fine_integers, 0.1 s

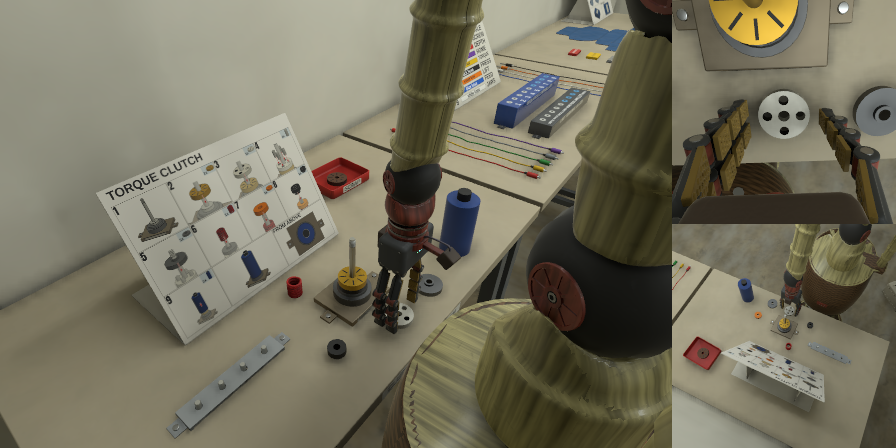R 313 -150 30, 0 0 -100, 0 -100 0, 74. Base. Camera 31 339 638, 53 -60 -60, -76 -65 -2
31331,-15042,3006,-31413,-33,61,7418,0,0,0

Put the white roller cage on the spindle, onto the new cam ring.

31292,-15071,2259,-31423,-30,36,6116,21,-16,0
